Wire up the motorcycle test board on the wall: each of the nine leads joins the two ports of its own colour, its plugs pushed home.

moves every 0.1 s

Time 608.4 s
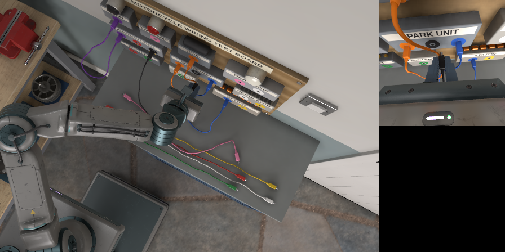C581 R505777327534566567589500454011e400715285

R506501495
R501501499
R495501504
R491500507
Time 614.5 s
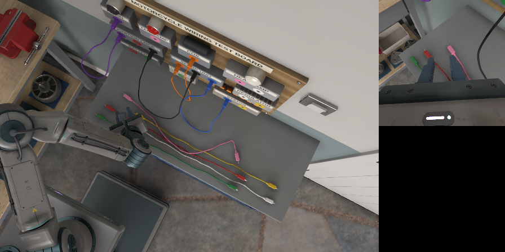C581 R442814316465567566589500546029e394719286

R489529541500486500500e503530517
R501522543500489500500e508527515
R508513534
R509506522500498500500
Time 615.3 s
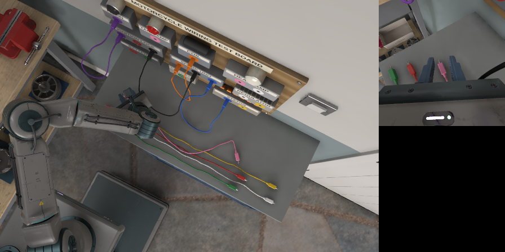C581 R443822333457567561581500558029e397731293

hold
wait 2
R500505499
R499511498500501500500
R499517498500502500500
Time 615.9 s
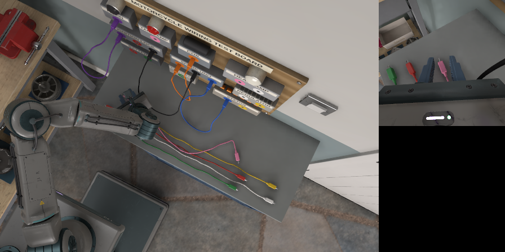C581 R442825333457567561582500557029e398732293

R499519498500502499500
R500517499
R500513499
hold
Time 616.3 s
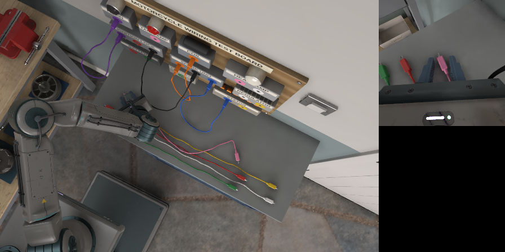C581 R442831332459567562583500556029e398736295

R500502500
Re498503501
R500500500500500500471
hold
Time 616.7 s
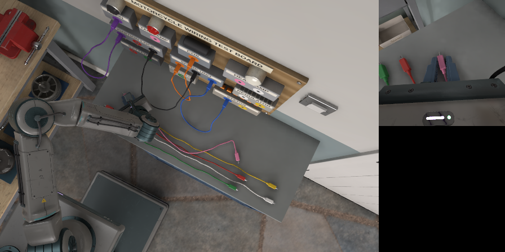C581 R442832332459567562583500556011e398737295

hold
hold
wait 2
R500493500
R499485498
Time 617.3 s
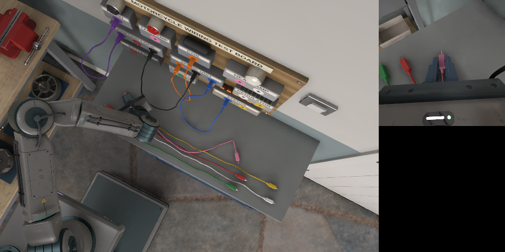C581 R442832332459567562583500556011e398736295

R495473491
R491463483500501501500e487470486
R489457478500504501500e481463480
R490455476500508500500e478458474
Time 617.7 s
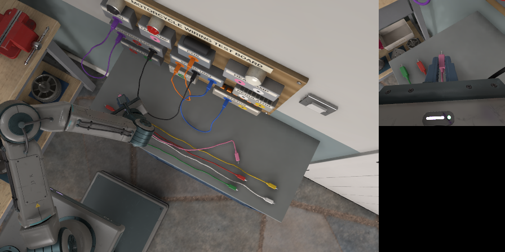C581 R439817326460567563584500554011e393724289

R494452477500512500500e478455467
R499450480500514500500e477455463
R504450483500515501500e478458460
R509449485500516501500e479462457
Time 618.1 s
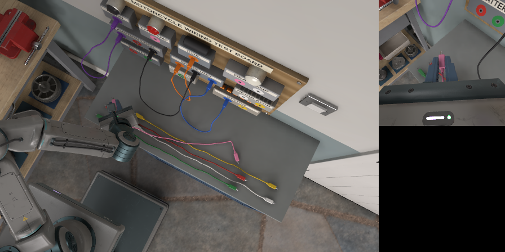C581 R439796318473567569593500537011e383705274

R511449486500516500500e478466455
R512448487500516500500e476471455
R512448488501516500500e474479458
R512448488501516500500e471489464
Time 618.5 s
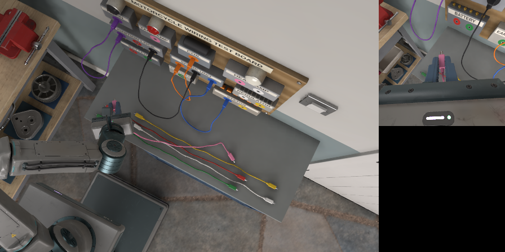C581 R443777313487568573599500517011e374693255

R513448489501516500500e469497473
R515449494500516500500
R520454507500516500500
R525461520500516500500
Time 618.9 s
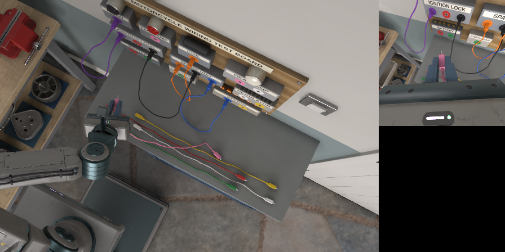C581 R450754310506568573600500491011e363694247

R529475534500516500500
R529488543501516500500
R527496547501516500500e505523535
R526499548501516499500
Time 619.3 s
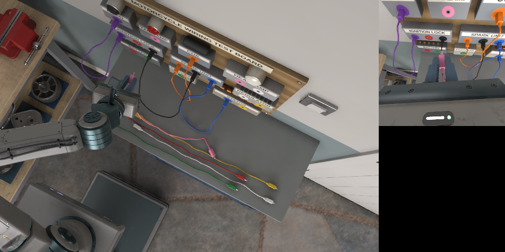C581 R460747324521568571596500471011e364700258

R525500546500513499500
R523501542500510500500e515520530
R517501531e514515523
R511501520501502500500
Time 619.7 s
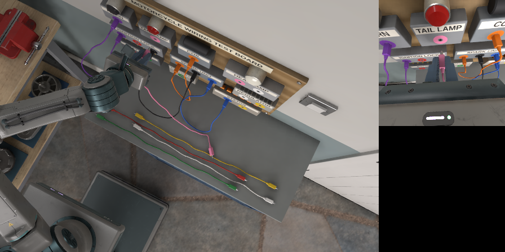C581 R471747344534568565589500454011e370709271

R505500509
hold
hold
hold
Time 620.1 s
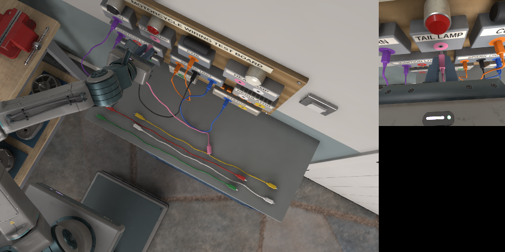C581 R472747346534567566589500454011e371709272

R501502504
R504504508
R505503510
R505501509
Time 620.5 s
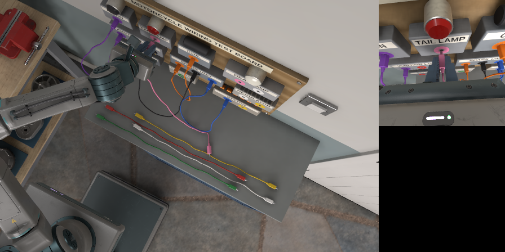C581 R473748349534568566589500454011e373710274

R504500508
R504500509501500499500
R505502511
R506502513
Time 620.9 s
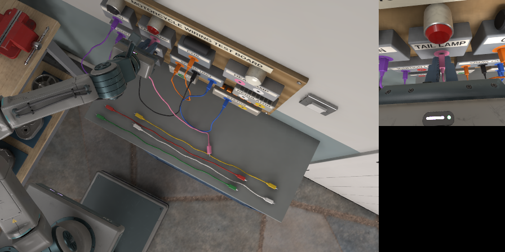C581 R474748351534567565589500454011e374711275

R507503516502499499500e506507508
R507503517
R507503517503500498500
hold
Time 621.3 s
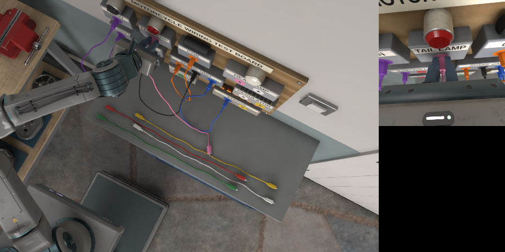C581 R475748352534567566589500454012e376712277

hold
hold
R502502506501500500500
R499501500499500501500
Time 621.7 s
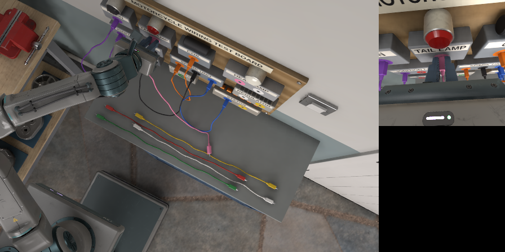C581 R475748352534567566589500454011e376712276

R499501499
hold
hold
R499501500499500501512
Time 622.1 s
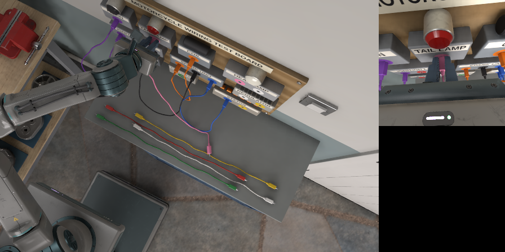C581 R475748352534567566589500454011e375712276

hold
R500500499500500500500
hold
R499497496
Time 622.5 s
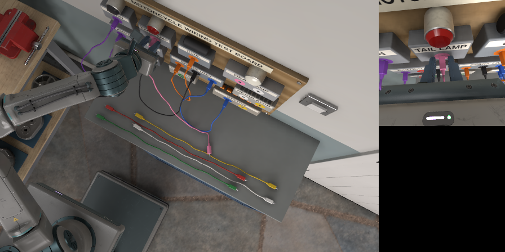C581 R475748352534568565589500454023e375712276

R495494491
R489492479499502500500e485495488
R482492466499505501500e473496482
R478494460497509502500e467500482
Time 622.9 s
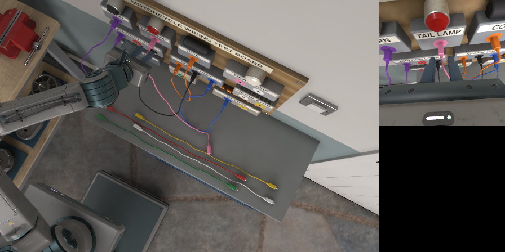C581 R469745342536569563587500450023e369710271

R480496461496514503500e466508487
R483499465495518504500e469516493
R484501467494519505500e473520496
R484501467494519506500e477520498
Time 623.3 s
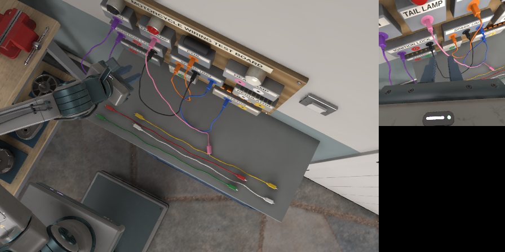C581 R462745327546576547572500430023e356715266

R484500467495519506500e480519499
R485501467496519506517e483518500
R487504466496519506500
R492508466496519506500
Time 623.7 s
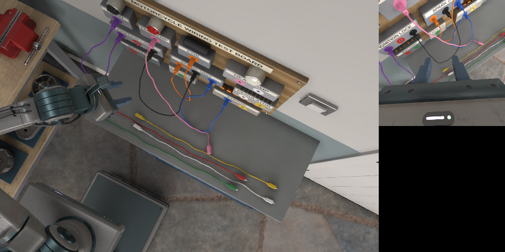C581 R457746312550582529550500414040e349722266

R498513467496519507500
R505518470497519507500
R513522474497519507500e511512518
R519525479498519507500e519512523
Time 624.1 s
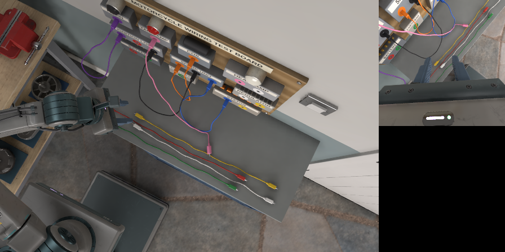C581 R460753300547587512525500403040e349727270

R522526485498519507500e524510524
R524526488499518507500e527508523
R524525488500518507500e530507523
R524526488500518507500e531507522
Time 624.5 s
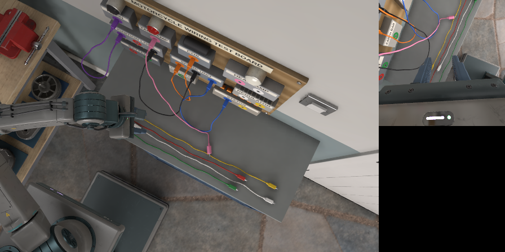C581 R470764295539592499498500400040e360730280

R524526489501518507500e532507520
R524526489501519507500e534507519
R524526488502519507500e535506517
R523526488502518507500e536507516
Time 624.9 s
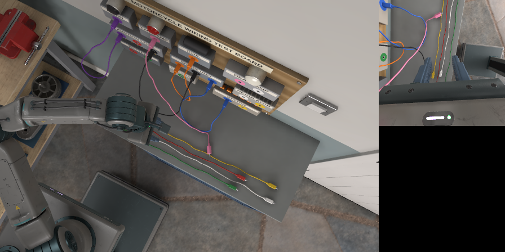C581 R480775290528596491471500404040e374733288

R523526489503518507500e536508514
R523525489503518506500e537507512
R524526488503518506500e537506510
R523525488504518506500e538507509
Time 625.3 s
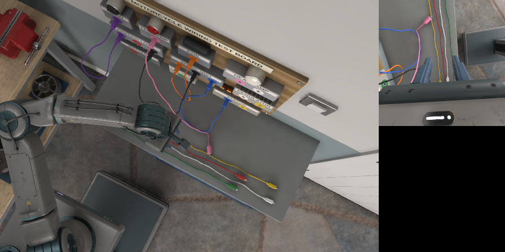C581 R488785286518598489449500414040e390736294

R523526489505519506500e538507507
R523526489505519505500e537507505
R523526489505518504500e537509504
R523526489505518504500e536511503
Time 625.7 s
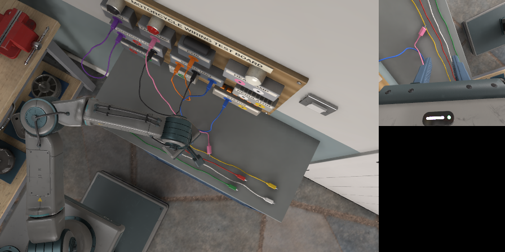C581 R498796282507599492428500431040e405740296

R523526489506518504500e537510501
R526530491506517504500e538511499
R530536494505514503500e540516498
R532541501503509501500e538522498
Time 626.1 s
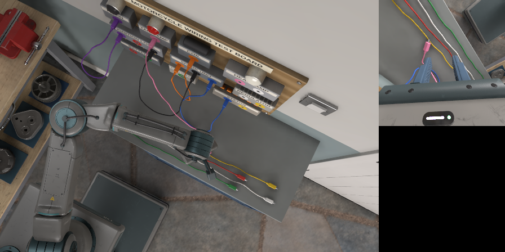C581 R510811278500600499412499452040e422745296

R530541510502504500500e529525499
R523534515
R515523515
R508512511
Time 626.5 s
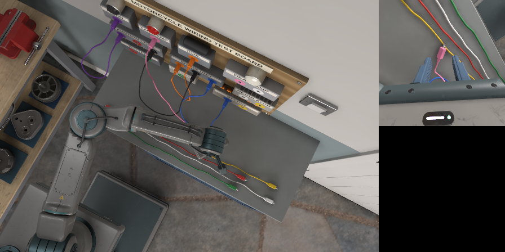C581 R519824284500600500412500453040e432754296

hold
hold
hold
hold
R499505500500501500496
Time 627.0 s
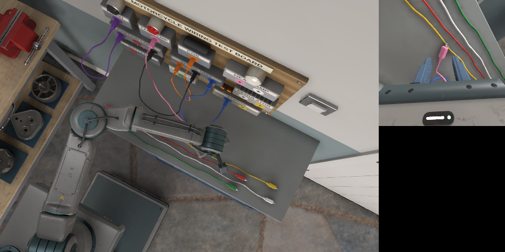C581 R519824285500600500412500453040e432754296

R498510499500503500500
R498515499499504500500
R498518499500503500500e499513502
R499516499500502500500
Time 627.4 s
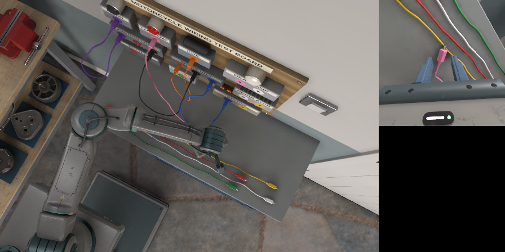C581 R518830284500600500410500457036e432758296

R500511499
R500506500
R500502500
hold
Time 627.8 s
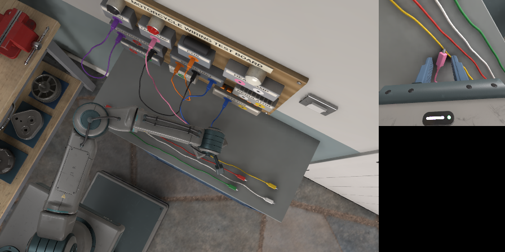C581 R518833284500600500409500458036e432760297

R500499500500500500464
hold
R500500500
hold
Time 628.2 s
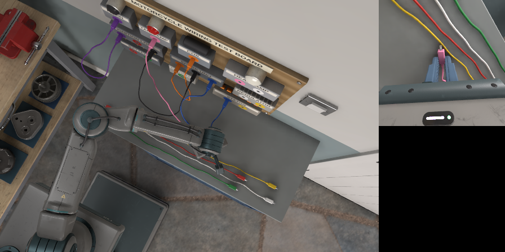C581 R518833284500600500409500458012e432759297

hold
hold
hold
hold
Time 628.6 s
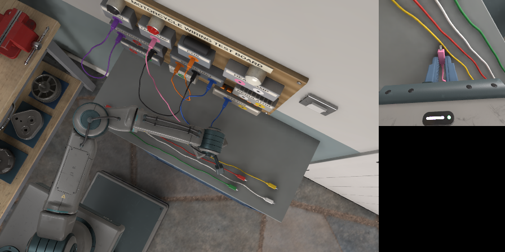C581 R518833284500600500409500458011e432759297

R500500500500497500500
R500499500500494500500
R500498501500489500500
R500498502500485500500
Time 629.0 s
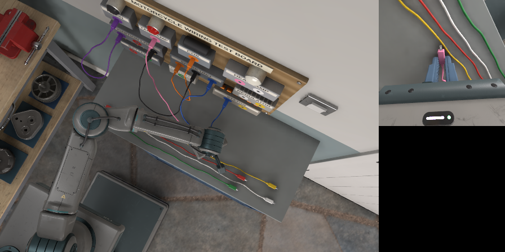C581 R518833284500600500413500450011e432759297

R500499502499482500500e500501500
R500499502499481500500
R500499502500481500500
R500498502500482500500
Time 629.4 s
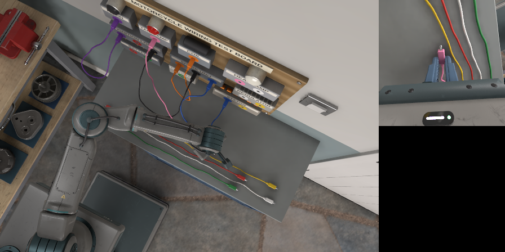C581 R518832285500600500430500429011e432758296

R500499501500482500500e500499500
R500499502500481500500
R500499501499481500500
R500499501499482500500
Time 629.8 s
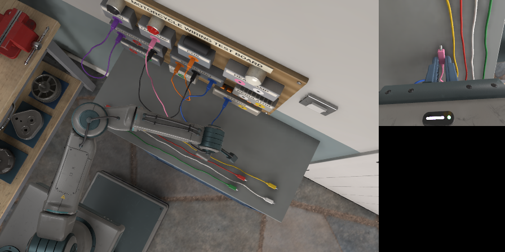C581 R518832286500600500448500414011e432757296

R500500501500482500500e500500500
R500500502500482500500
R500501502500482500500
R500500502500481500500
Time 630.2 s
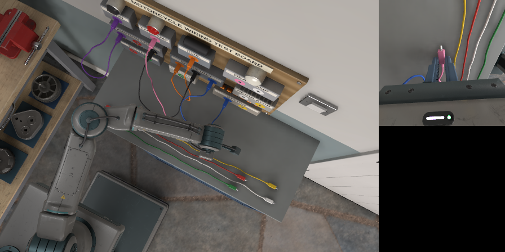C581 R518832287500600500476500403011e432756296

R500501501499481500500e501501500
R500501501499482500500
R500501501500482500500
R500501501500482500500e500500500
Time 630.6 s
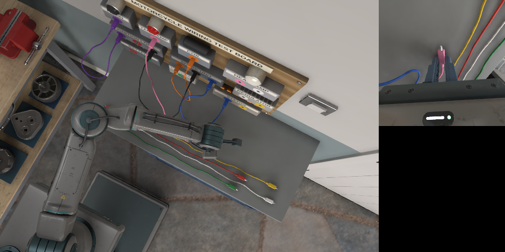C581 R518832287500600500503500400011e432756296

R500502501500482500500
R500502502499483500500
R501501501500486500500
R501501500500491500500
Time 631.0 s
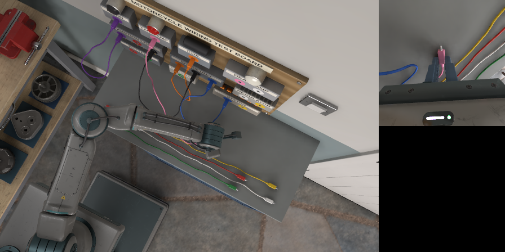C581 R518833288500600500525500403011e432756296

R500501500500496500500
hold
hold
R500501500500500500510
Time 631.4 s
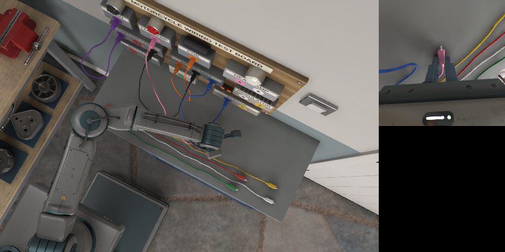C581 R519833288500600500530500405011e432755296

R500501500500500500504
R501500500501500497500
R501499500502500494500
R501498501504500488500e478502506
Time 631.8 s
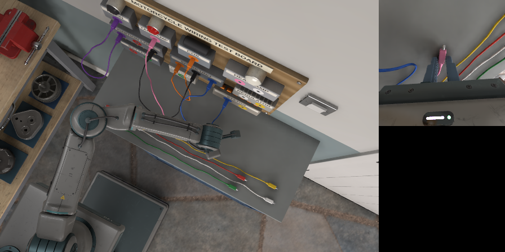C581 R519833288503600501531500405016e430755297

R501498501505500484500
R501498501505500481500
R502499500506500481500
R502499500506500481500e469509505
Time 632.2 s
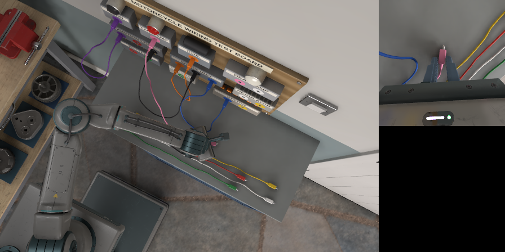C581 R519833288526596508531500405016e418756299

R502499500505500481500
R501498500505500480500
R501498500506500480500
R501499500506500481500
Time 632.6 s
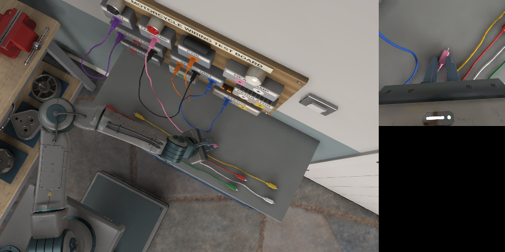C581 R520832288554582517531500405016e405763300

R501499501506500482500
R501500501504500486500e478538497
R501500500503500490500
hold
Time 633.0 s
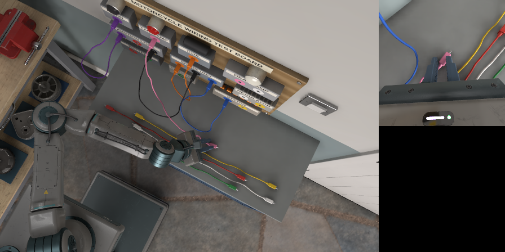C581 R520832288569569522531499405016e396777299

R500501500
hold
hold
hold
R501503500500500500500
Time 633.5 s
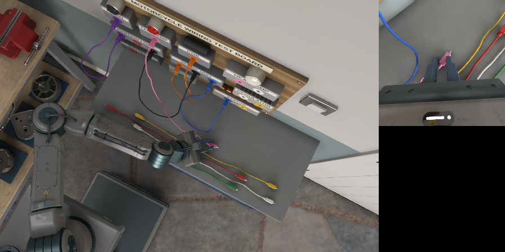C581 R521832288571567523531500405016e395778299

R501504500500500500492
R501504500500500500492
hold
R501502500500500501495
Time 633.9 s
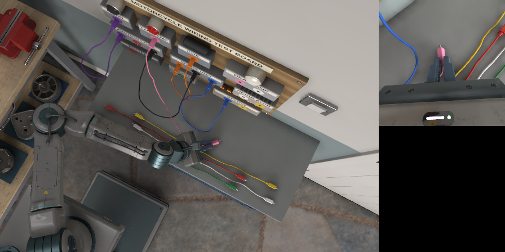C581 R521833288571566523531500405007e395779299

R501502500500500501493
hold
hold
hold
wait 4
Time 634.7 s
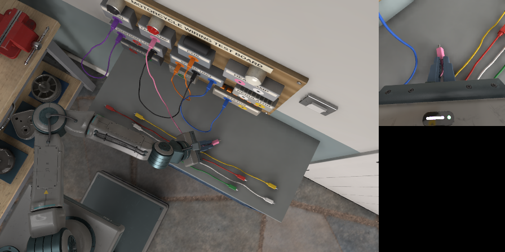C581 R521833288571567523530500405005e395779299

R500501500500500500529
R500499500
R501494500
R501490500
